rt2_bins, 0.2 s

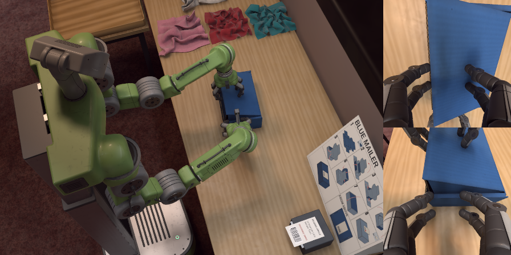R 522 42 845, 14 67 -73, 98 -20 0, 44, tips 18 -30 147, 18 30 147, -18 30 146, -18 -30 147. L 544 177 880, 7 -1 -100, 98 -20 7, 57, tips 18 38 146, 18 -35 147, -18 -35 147, -18 42 147. Base. Camera 192 -796 2398, 9 50 -86, 94 -32 -9

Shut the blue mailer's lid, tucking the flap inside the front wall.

0 128 128 128 128 128 128 161 128 128 128 128 128 128 128 128 128 128 128 128 123 129 121 129 134 126 143 128 129 129 128 127 128 128 127 128 128 129 128 128 128 128
